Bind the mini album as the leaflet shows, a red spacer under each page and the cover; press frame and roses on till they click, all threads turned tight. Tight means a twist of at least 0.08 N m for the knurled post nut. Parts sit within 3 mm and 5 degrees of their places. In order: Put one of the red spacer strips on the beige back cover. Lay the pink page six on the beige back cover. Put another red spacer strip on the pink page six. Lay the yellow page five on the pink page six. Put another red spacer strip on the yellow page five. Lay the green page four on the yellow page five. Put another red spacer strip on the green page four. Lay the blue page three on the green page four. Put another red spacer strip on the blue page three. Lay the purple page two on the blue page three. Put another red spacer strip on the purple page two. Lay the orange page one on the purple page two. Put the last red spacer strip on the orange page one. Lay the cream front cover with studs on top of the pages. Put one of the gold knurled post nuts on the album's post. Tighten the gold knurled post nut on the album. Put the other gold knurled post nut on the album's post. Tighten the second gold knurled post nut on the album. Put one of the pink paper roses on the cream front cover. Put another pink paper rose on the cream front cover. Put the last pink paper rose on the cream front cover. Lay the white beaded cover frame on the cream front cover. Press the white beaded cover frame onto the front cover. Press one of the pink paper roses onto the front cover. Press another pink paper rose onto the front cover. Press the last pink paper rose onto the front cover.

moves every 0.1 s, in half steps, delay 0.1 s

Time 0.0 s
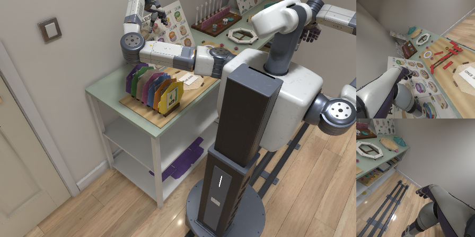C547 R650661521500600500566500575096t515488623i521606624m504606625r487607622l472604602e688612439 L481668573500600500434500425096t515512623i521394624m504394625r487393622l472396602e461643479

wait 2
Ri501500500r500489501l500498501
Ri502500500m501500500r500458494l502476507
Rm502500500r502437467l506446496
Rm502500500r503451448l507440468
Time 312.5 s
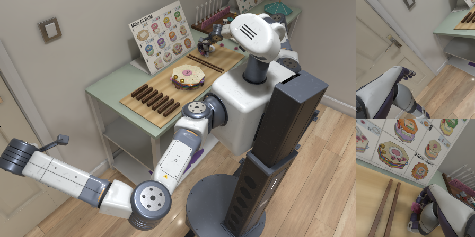C547 R547732607500600500450500587015t517525606i517565608m506543574r490540566l479539560e625652545 L399677361500600500557500418096t515512623i521394624m504394625r487393622l472396602e485653319

Rt500500499i500499500
Rt499502499i500497498m500500498r500500499l500500499
Rt500505498i501495497m500500497r500500497l500500497
Rm500500497l501500497
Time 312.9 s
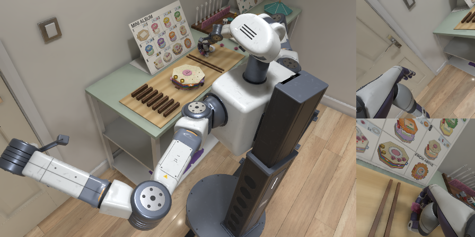C547 R547732607500600500450500587013t517526606i518564608m507543573r490540566l479539559e625652545 L399677361500600500557500418096t515512623i521394624m504394625r487393622l472396602e485653319

R500494500t500505499i501494498m500500497r500500497
R500484500t500504499m500500497r500500497l501501497
R495470489i501493497m500500497e505478497
R491460471m500500497r500500497l500500498
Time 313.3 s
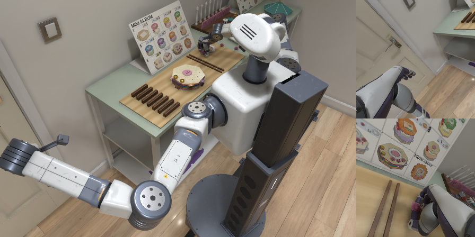C547 R547730607500600500450500587011t517528607i518564608m507544569r491540562l479540555e625652545 L399677361500600500557500418096t515512623i521394624m504394625r487393622l472396602e485653319

R484456442500502500500m500500497r499500497l500500498
R480462412500504500500t500502499i501495498m500500497l500500498
R475468391500504500500t500500499i501496498m500501498r500501498l500501499
R471470384500504500500t500501499i501495498r500502499e509472494
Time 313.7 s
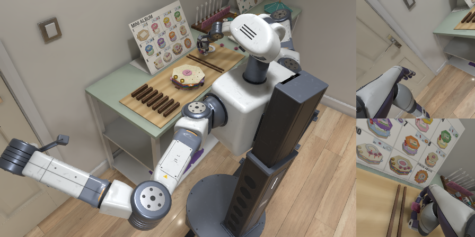C547 R543721591500600500452500588012t517528607i518564608m507544565r490540558l479540553e629645544 L399677361500600500557500418096t515512623i521394624m504394625r487393622l472396602e485653319

R471470384e501474496
R468474382498504499500t500503499i501494498e487472497
R470480382498504499500t500503498i501494497m500500499r500501499l500501499e477478499
R470488382t500504498i501493497
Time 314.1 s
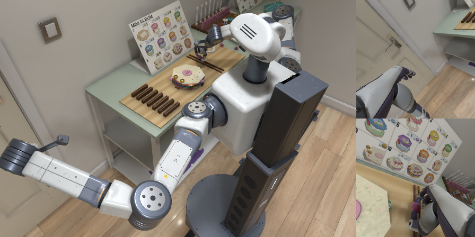C547 R537716569500600500454500589012t517528607i518564608m507544565r490542558l479541552e628640543 L399677361500600500557500418096t515512623i521394624m504394625r487393622l472396602e485653319

R470496382500504500500m500500499r500501498
R470502380m500501499l500500499
R468504380500504500500e431488504
R468506382e422486502
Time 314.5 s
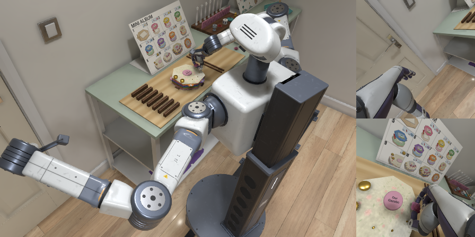C547 R532716548500600501456499590012t517528607i518564608m507545563r490543556l478542551e622639544 L399677361500600500557500418096t515512623i521394624m504394625r487393622l472396602e485653319

R474504399498502499500
R482504422498502499500
R490502455
R495502479t500501499i501495498
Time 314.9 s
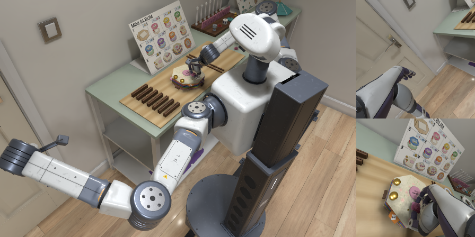C547 R528716530500600500457500590012t517528607i518564608m507545563r490543556l478542551e608637544 L399677361500600500557500418096t515512623i521394624m504394625r487393622l472396602e485653319

Rt499500499i500496498m500499501r500500501l501500501
Rm500499503r500499502l501499502
Rr500499503
Rt500501499m500499503l500499502
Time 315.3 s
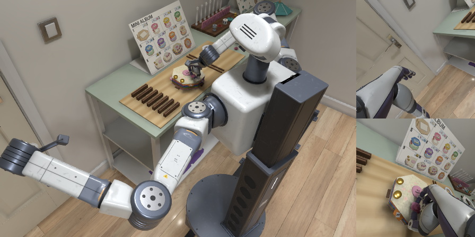C547 R527716528500600500457500590012t517527606i518564608m507544565r490542558l479541552e606637543 L399677361500600500557500418096t515512623i521394624m504394625r487393622l472396602e485653319

R498504500
R496508501
R496512501
R496512501
